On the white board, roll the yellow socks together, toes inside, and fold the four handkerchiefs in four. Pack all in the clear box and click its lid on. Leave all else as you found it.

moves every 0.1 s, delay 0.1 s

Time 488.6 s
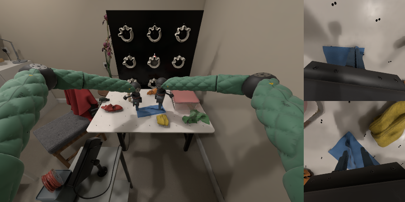C537 R518642427500600499474500403036e617552354 L469653432500600500494500600002e382543356 E502536

R500498501501496500500 L503486488500490500500
R501499502500495500500 L504482482500487500500
R502499502500495500500 L505484477500488500500
R502500504500495500500 L507490470500492500500
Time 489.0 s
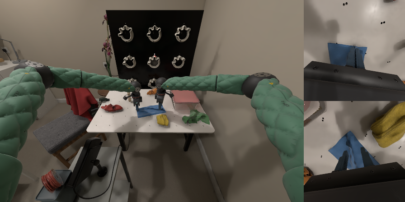C537 R518642428500600500480500402036e616552355 L470648426500600500479500598002e379539354 E502536

R502500505500495500500 L509497465
R502501507500495500500 L508501466e500501500
R502500508500496500500 L507501471500500500514e504501502
R502501508500496500500 L505500482500500500510
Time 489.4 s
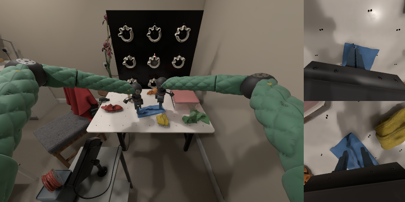C537 R519642431500600500486500401036e615553355 L473647414500600500476500597002e376536352 E502536

R503500508500495500500 L502499492499500500521
R503501509500495500500 L500499499
R503501510501495500500 L500499500500500500521
R503501510501496500500
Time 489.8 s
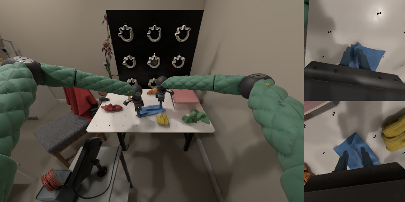C537 R519643435500600499492499400036e613553356 L474647411500600500476500597033e376536352 E502536

R504500510500495500500 L500497499
R503500509500495500500 L500491500
R503501509500495500500 L500484502
R503501509500496500500 L500480504
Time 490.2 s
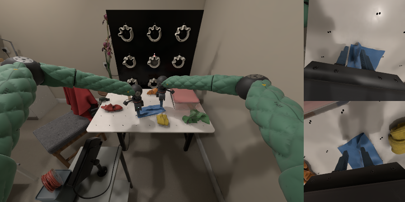C537 R520644439500600500499500400036e611555357 L474646412500600500476500597034e376534351 E502536

R503500510500496500500 L499481507
R503500509501495500500 L498489512
R503500508501495500500 L497498517
R503501507500495500500 L497505523
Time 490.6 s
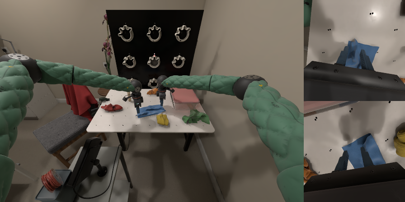C537 R521644443500600500506500400036e609556357 L473640416500600500476500597034e376533352 E502536

R502500506500495500497 L496507528
R502500505500495500500 L495507531
R502499503501496500500 L495507528
R501499502500496500500 L497505521e518511510
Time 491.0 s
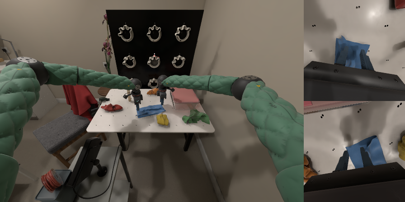C537 R522645446500600500513500401033e608556358 L471644427500600500476500597034e380538354 E502536

R501498501500496500500 L498502515e516511509
R501498500500497500500e489504504 L500499508e512509507
L500500501
hold
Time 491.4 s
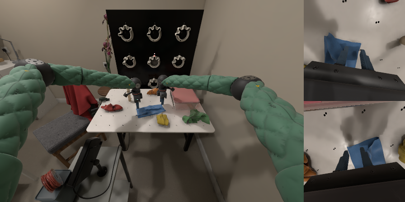C537 R522645447500600500517500402033e608555358 L470645433500600500476500597034e382538355 E502536

hold
R499504499500498500500 L500504498
R498510499500497500500 L500510496
R497516499500496500500 L500516495
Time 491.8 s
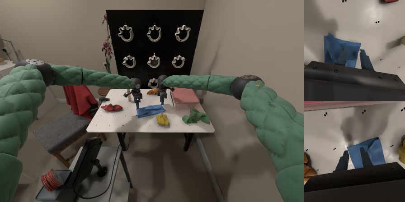C537 R522647447500600500519500402033e607557358 L470647433500600500476500597034e382540355 E502536

R498516499 L500516495500499500500
R499512498501498500500 L500512497
R501507499 L500507498
R501503499 L501503499
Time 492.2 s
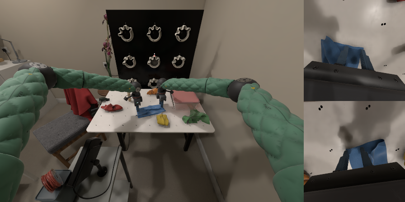C537 R521653446501600500523500403033e606560358 L470653431500600500475500597034e382542355 E502536

R501502499 L501502498
hold
L500500499
R501500499500500501492 L500500500500500501494
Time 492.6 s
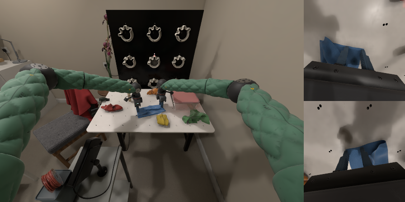C537 R521654447501600500523500403033e605560359 L470654432500600500475500597034e383543356 E502536

hold
L501500499500500500500
hold
R500500498500500500503
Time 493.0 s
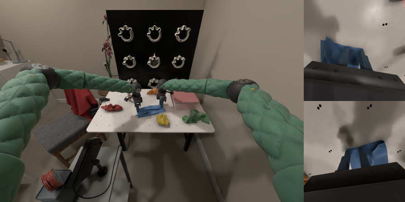C537 R521654447500600500523500403025e606561359 L470654432500600500475500597029e383543356 E502536

R500500498500500500496 L500500499500500500494
hold
hold
hold
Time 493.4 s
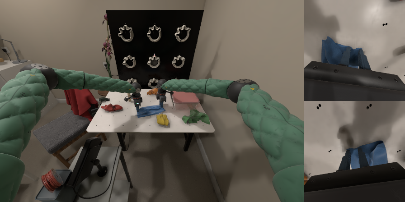C537 R521654447500600500523500403022e606561359 L470654432500600500475500597023e383543356 E502536

R501500499500500500493 L500500499500500500494
hold
R501500499500500500495 L500500499500500500494
hold
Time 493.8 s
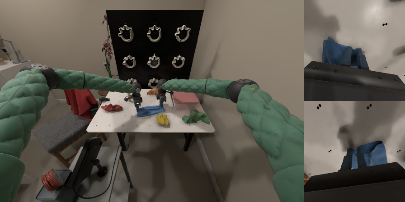C537 R521654447500600500523500403010e606561359 L469654432500600500475500597011e383543356 E502536

R501500499500500500497 L500500498500500501497
hold
L501500499500500500497
hold
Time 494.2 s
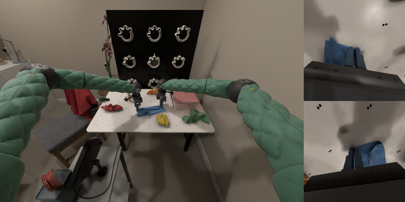C537 R521654447500600500523500403005e605561359 L469654432500600500475500597000e383543356 E502536

L500500499500500500508
hold
hold
hold
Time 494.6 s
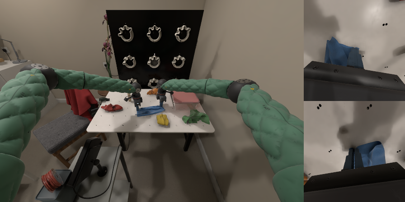C537 R521654447500600500523500403005e605561359 L469654432500600500475500597006e383543356 E502536

R500500499500500500495 L500500499500500500497
hold
hold
hold
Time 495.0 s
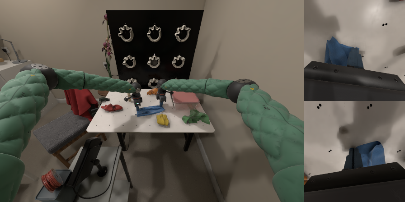C537 R521654447500600500523500403001e605561359 L469654432500600500475500597000e383543356 E502536

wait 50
R501496499 L501495499
R501491499 L501490498
R501486499 L500486499
R501485498 L500485498
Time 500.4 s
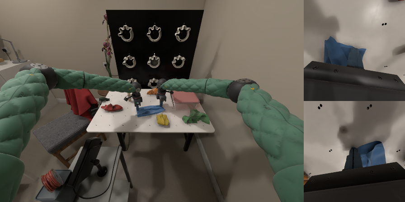C537 R521652447500600500523500403001e606559358 L470652431500600500475500597000e382542355 E502536

R501489498
L501495499
hold
hold
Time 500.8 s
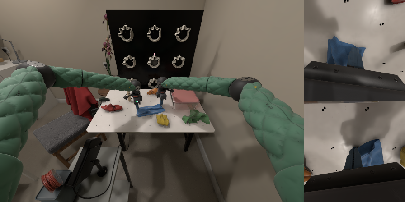C537 R521649447500600500523500403001e606558358 L470649432500600500475500597000e382541355 E502536

hold
hold
R500498499500500500515 L500497499500500500515
R500498500500500500528 L500497500500500500529
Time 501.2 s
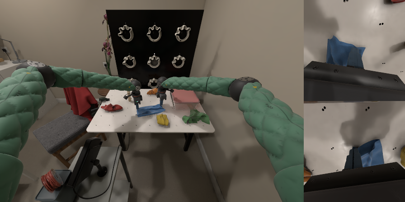C537 R521649447500600500523500403001e606558358 L470649431500600500475500597000e382541355 E502536

R500499502 L500496501
R500499502500500500534 L500496501500500500525
R500499502 L500495501
hold
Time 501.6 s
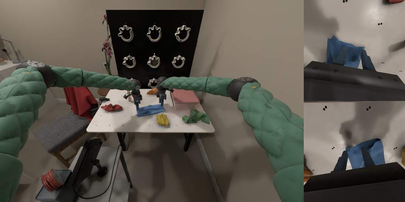C537 R521649447500600499523499403044e605558359 L469648432500600499475501597044e382540355 E502536

R501495499
R501493498 L501498499
R501493498
hold
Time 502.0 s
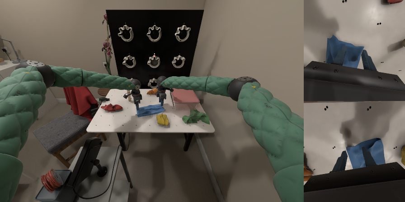C537 R521648448500600500523500403044e606558358 L469648432500600499475501597044e382540355 E502536

hold
hold
R502503498501499500500 L501502499
R503506497501498500500 L501506499
R503510496500497500500 L502509498501501501500
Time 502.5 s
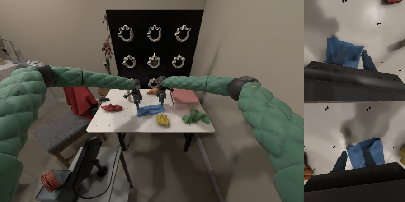C537 R521649447500600500524500403044e606558358 L469649433501600499475501597044e382541355 E502536

R502510496500496500500 L502510499
R501509497 L502508499
R501506498 L500507499
R500503499 L500504499
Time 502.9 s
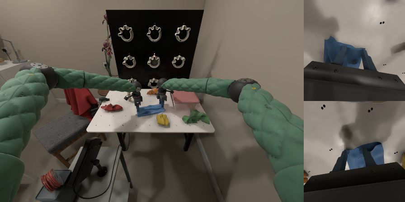C537 R522653446500600500528500404044e606560358 L470653432500600500476500597044e383543356 E502536

R501502499 L500503498
hold
R501500499500500500491 L500500499500500500494
hold
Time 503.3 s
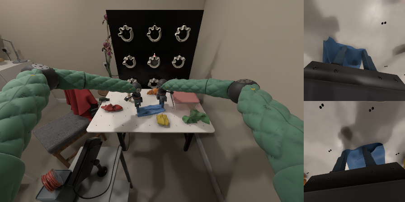C537 R522654447500600500528500404044e606561358 L470654432500600500476500597044e383544356 E502536

hold
R501500499500500500503
hold
hold
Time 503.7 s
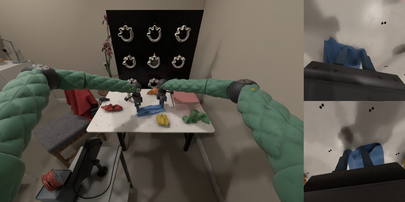C537 R522654447500600500528500404037e606561358 L470654433500600500476500597038e383544356 E502536

R501500498500500500494 L501500499500500500494
hold
hold
hold
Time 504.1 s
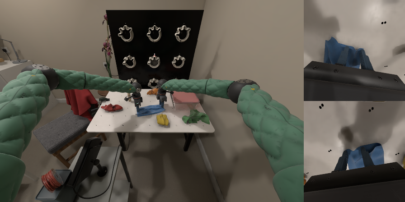C537 R522654447500600500528500404031e606561358 L470654433500600500476500597033e383544356 E502536

R500500499500500500495 L500500499500500500494
hold
hold
R501500499
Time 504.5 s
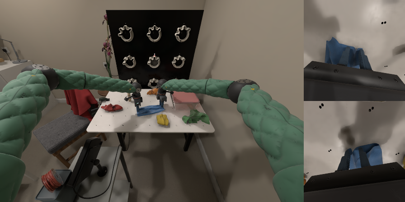C537 R522654447500600500528500404026e606561358 L470654433500600500476500597027e383544356 E502536

R501500499500500500494 L500500499500500500494
hold
R501500499500500500495 L500500499500500500494
hold
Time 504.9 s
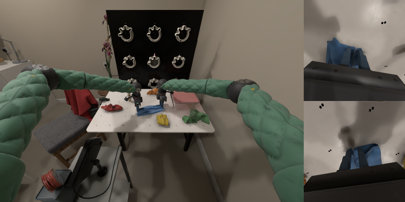C537 R522654447500600500528500404015e606561358 L470654433500600500477500597015e383544356 E502536

R501500499500500500494 L500500498500499500495
hold
hold
L501500499
R501500498500500500497 L501500499500500501497
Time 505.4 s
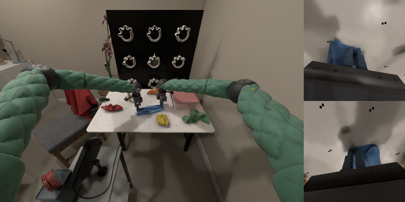C537 R522654447500600500528500404009e606561358 L470654433500600500476500597010e383544356 E502536

hold
R501500499500500500505
hold
R501500499500500500495 L500500499500500500497
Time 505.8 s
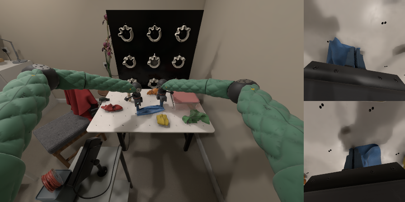C537 R522654447500600500528500404005e606561358 L470654433500600500476500597005e383544357 E502536

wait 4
L500500499500500500504
hold
hold
hold
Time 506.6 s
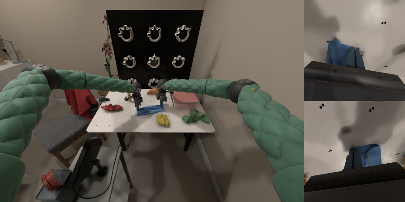C537 R522654447500600500528500404002e606561358 L470654433500600500476500597002e383544357 E502536

hold
R501495498500501500500 L500495499500501500500
R501489497500503500500 L500489499e507498503
R500480496500504500500 L500480500500501500500e507494503
R500473495500503500500 L501472501500501500500e504493501
R500468496500503500500 L501467501501502500500
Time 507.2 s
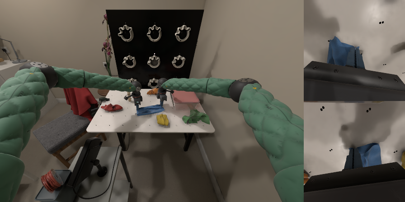C537 R522647445500600500524500403002e608557357 L470647433500600500477500597002e383539355 E502536

R501466497500503500500 L501465502
R501464498500504500500 L501464504500503500500
R502460501500505500500 L501460508499505500500
R502458502500506501500e493483503 L501458511500506500500
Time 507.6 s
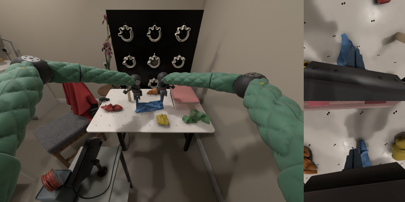C537 R522633445500600500519500402002e610550357 L470633435500600500482500598002e381533354 E502536

R502456502500506500500e493482502 L501456513500506501500
R502456502500506500500 L501456514500505501500
R501459502499506500500 L502459514500505500500
R502462504500505500500 L502462515500505500500
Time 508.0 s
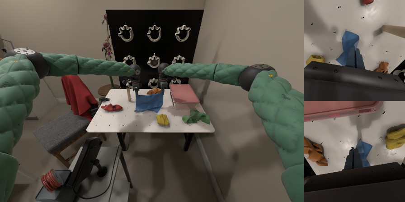C537 R522618446500600500511500401002e611540356 L470618440500600500489500599002e383526354 E502536

R502467505500503500500 L502467515500504500500
R503468508500503500500 L502468516500503500500
R503468509500503500500 L502469516501503500500
R502472509500504500500 L502471515501503500500e521497509
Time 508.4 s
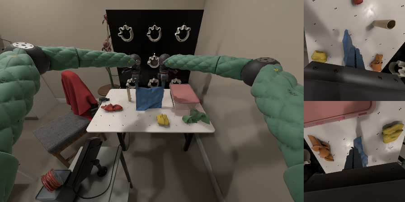C537 R523603450500600500506500400002e609535356 L470603448500600500495500600002e386523354 E502536

R502476508500504500500 L502475513500503500500e521497508
R502481506500503500500 L502481510500503500500e519501508
R502487504501502500500 L501487506501503500500
R501493502500502500500 L501493502
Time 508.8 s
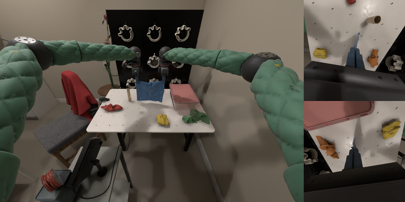C537 R524596453500600500501500400002e607532356 L471596453500600500499500600002e390519355 E502536

R500496500500501500500
hold
L501499499
hold
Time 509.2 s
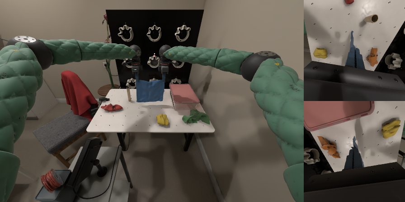C537 R524595453500600500500500400002e607531357 L471595453500600500499500600002e390519355 E502536

hold
hold
hold
hold
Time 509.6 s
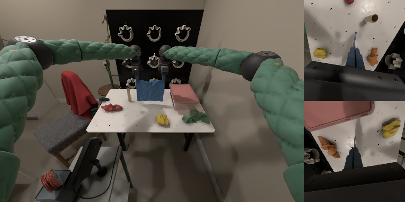C537 R524595453500600500500500400002e607531357 L471595453500600500499500600002e390519355 E502536

hold
hold
hold
hold
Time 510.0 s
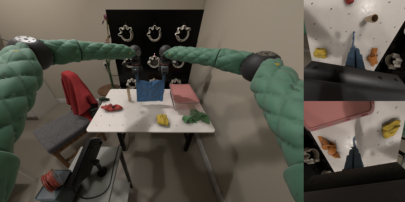C537 R524595453500600500500500400002e607531357 L471595453500600500499500600002e390519355 E502536

hold
hold
hold
hold
